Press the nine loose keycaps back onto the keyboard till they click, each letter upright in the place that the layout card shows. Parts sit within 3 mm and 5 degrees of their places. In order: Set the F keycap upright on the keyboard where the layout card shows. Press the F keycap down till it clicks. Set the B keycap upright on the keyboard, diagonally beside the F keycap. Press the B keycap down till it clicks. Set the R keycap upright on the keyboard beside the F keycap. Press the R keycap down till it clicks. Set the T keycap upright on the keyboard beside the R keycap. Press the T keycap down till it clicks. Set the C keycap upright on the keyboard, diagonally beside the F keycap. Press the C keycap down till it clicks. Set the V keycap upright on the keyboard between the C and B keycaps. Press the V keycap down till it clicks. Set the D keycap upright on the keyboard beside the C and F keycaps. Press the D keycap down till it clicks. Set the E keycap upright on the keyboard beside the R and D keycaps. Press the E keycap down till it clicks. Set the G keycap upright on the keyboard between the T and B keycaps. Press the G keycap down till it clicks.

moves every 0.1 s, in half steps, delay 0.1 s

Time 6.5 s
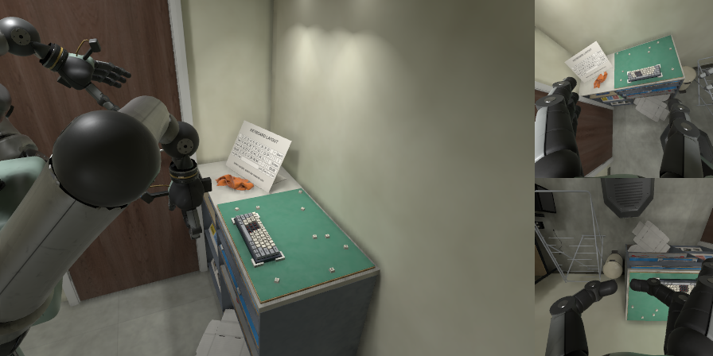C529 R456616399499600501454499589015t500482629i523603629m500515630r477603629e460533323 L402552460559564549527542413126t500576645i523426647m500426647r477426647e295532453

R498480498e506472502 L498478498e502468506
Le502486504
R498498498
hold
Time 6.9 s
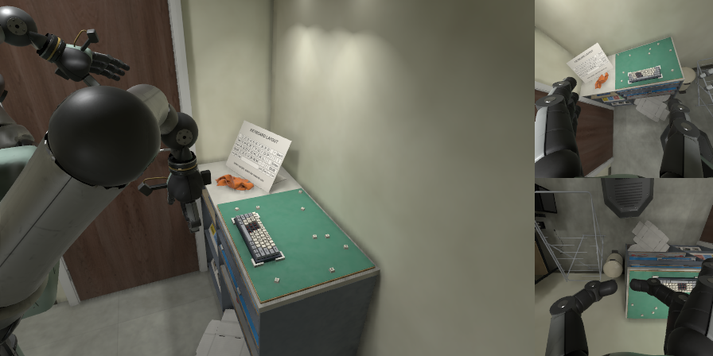C529 R456614399499600501454499589015t500482629i523603629m500515630r477603629e461530323 L402549460559564549527542413126t500576645i523426647m500426647r477426647e295528455

hold
hold
B500501500
B500506500
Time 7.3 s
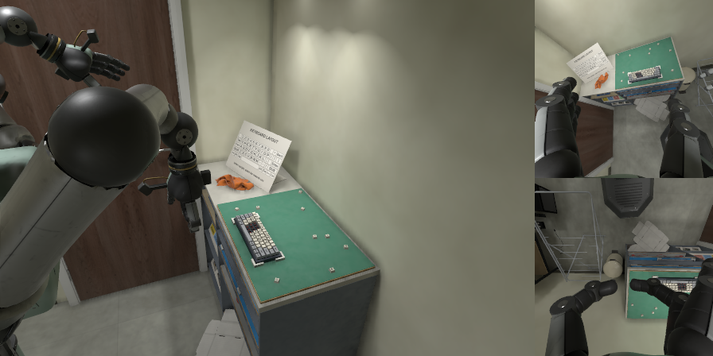C529 R456613399500600501454499589015t500482629i523603629m500515630r477603629e461530323 L402549460559564549527542413126t500576645i523426647m500426647r477426647e294528455

B500514500
B499522500
B499529500
B499536500
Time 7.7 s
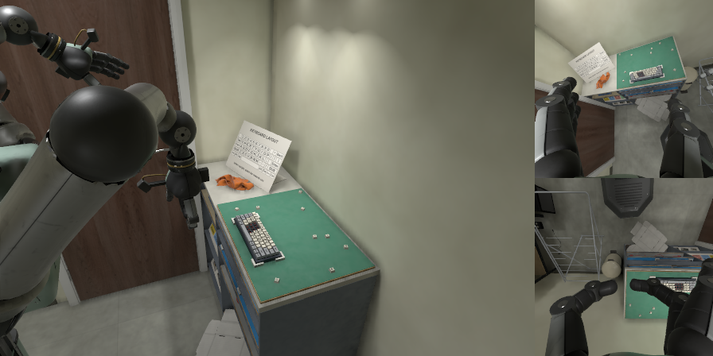C529 R453613405499600501454499589015t500482629i523603629m500515630r477603629e456530331 L399549466559564549527542413126t500576645i523426647m500426647r477426647e290528462

L492500505 B498541500
B498547500
B498552500
B498556500
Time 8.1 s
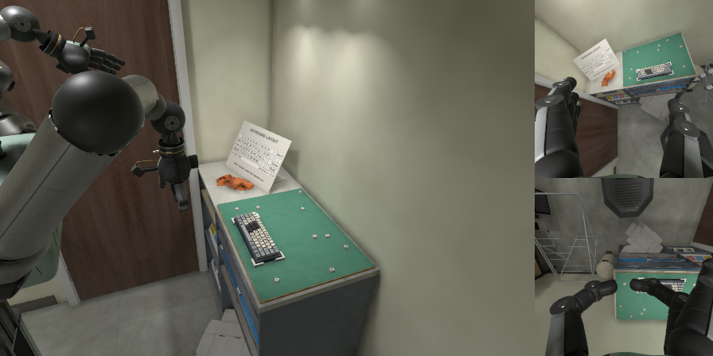C529 R442613424499600501454499589015t500482629i523603629m500515630r477603629e446530349 L388549485559564549527542413126t500576645i523426647m500426647r477426647e280528480

B498559500
B498562500
B498565500
B498565500
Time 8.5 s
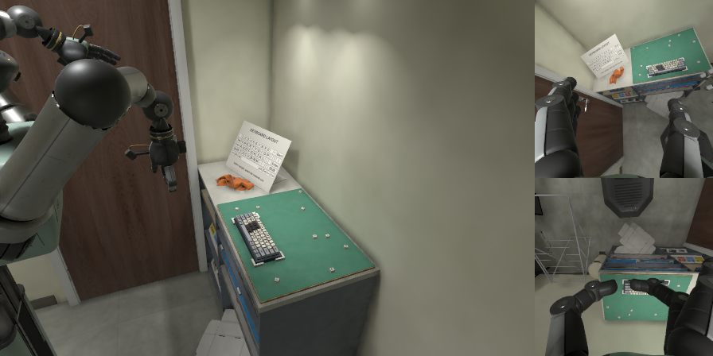C529 R429613448499600501454499589015t500482629i523603629m500515630r477603629e433530372 L375549509559564549527542413126t500576645i523426647m500426647r477426647e267528503

B498567500
B498564501
B498564501
B498560500
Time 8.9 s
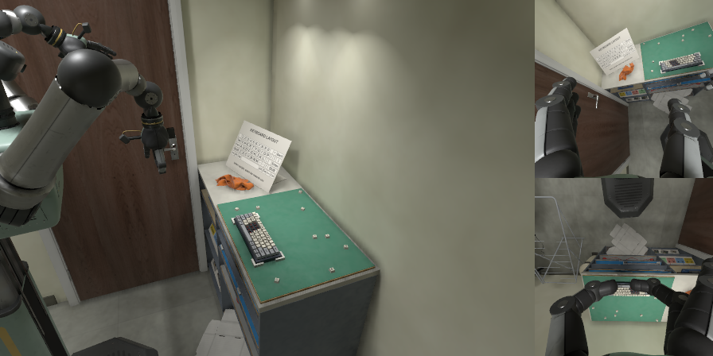C529 R414613473500600501454499589015t500482629i523603629m500515630r477603629e419530398 L360549534559564549527542413126t500576645i523426647m500426647r477426647e253528528

B498557500
B498553500
B498548500
B499543500
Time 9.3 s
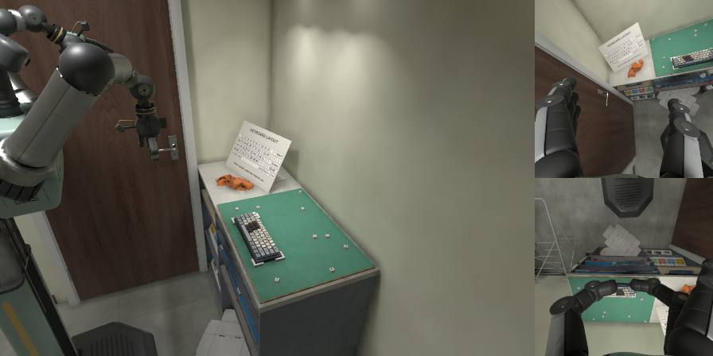C529 R403613494500600500454499589015t500482629i523603629m500515630r477603629e407530418 L348549555560564549527542413126t500576645i523426647m500426647r477426647e241528549

B499537500
B499530500
B499523500
B499516500
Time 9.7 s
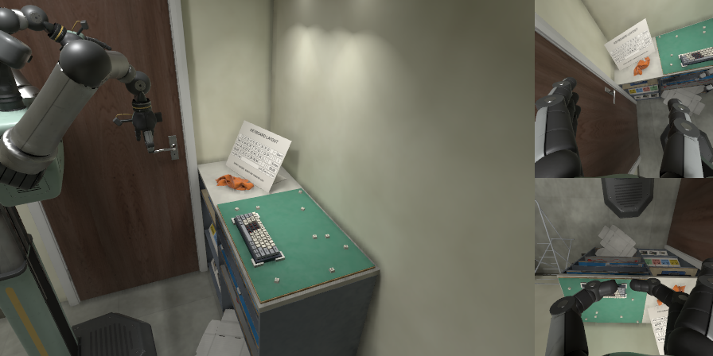C529 R396613506500600500454500589015t500482629i523603629m500515630r477603629e401530430 L342549567560564549527541413126t500576645i523426647m500426647r477426647e234528561

B500508500
B503502502
B511500508
B522500515
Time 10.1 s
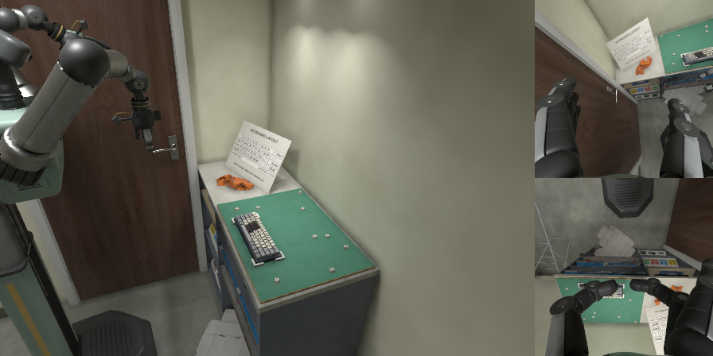C529 R396613508500600501453499588015t500482629i523603629m500515630r477603629e402530434 L341549569559563550528542414126t500576645i523426647m500426647r477426647e234528563

B533500523
B543501530
B550502534
B553502537
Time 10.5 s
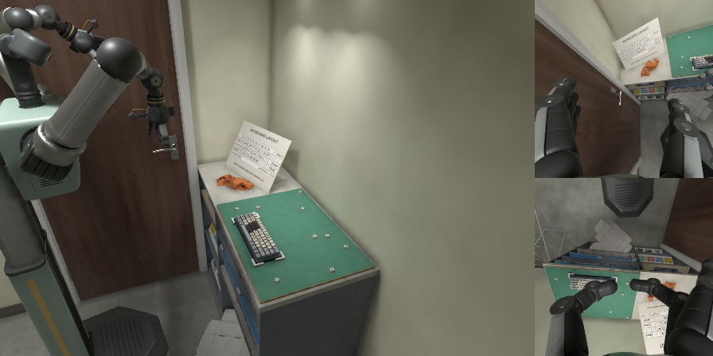C529 R408613526500600501446499584015t500482629i523603629m500515630r477603629e420530452 L349549582555564555535542416126t500576645i523426647m500426647r477426647e242528566

B554501538
B551501536
B548501534
B542501530
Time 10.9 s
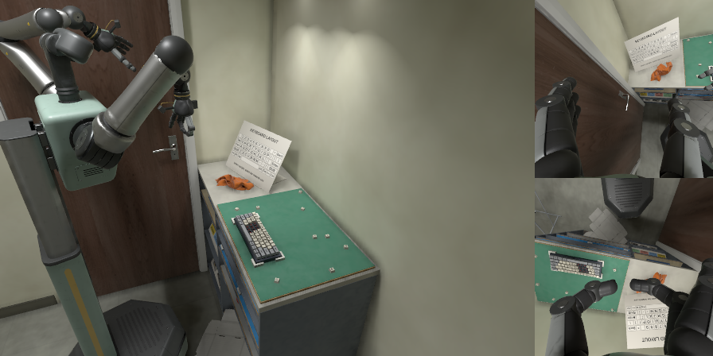C529 R422613550499600501437499577015t500482629i523603629m500515630r477603629e442530477 L357549599548564560544542421126t500576645i523426647m500426647r477426647e252528571

B533501523
B523501516
B511500508
hold
